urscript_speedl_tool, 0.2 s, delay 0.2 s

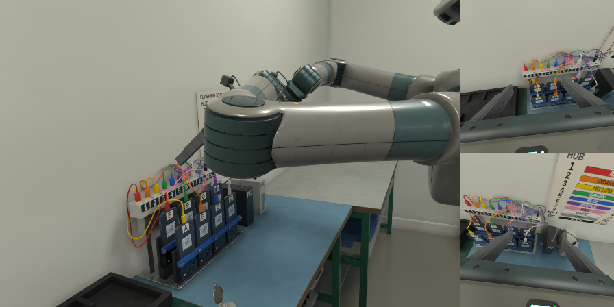R 68 186 1135, -63 69 37, 50 -1 87, 128. L -99 186 889, -67 63 39, 49 -1 87, 128. Base. Camera 566, -1 21 98, 100 5 0

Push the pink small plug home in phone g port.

speedl(in_tool([0.003, -0.002, 0.003, 0.00, 0.01, 0.01]), a=5) # right
rq_move(0) # right
speedl(in_tool([0.000, -0.004, -0.002, 0.01, 0.00, 0.01]), a=5) # left
rq_move(0) # left
set_base([0.000, 0.000, 0.00])
